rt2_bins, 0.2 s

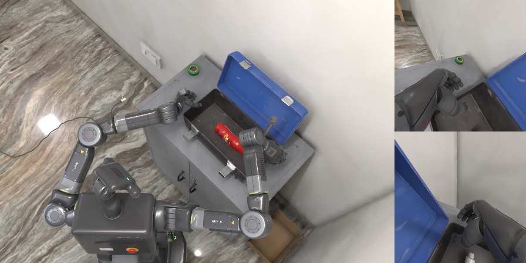R 347 -636 147, 47 -23 -85, -65 -75 -15, 40, tips 15 19 125, 21 74 125, 4 75 126, -12 75 122, -27 76 110. L 567 -302 145, 20 -77 -61, -87 -43 26, 40, tips 15 -19 124, 21 -74 125, 4 -74 125, -12 -75 122, -27 -77 109. Camera -178 -299 1465, 41 -1 -91, 1 -100 1

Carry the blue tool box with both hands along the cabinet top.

0 126 129 110 128 128 128 148 128 128 128 128 128 128 128 128 128 128 128 128 128 128 128 126 129 115 128 128 128 148 128 128 128 128 128 128 128 128 128 128 128 128 128 128 128
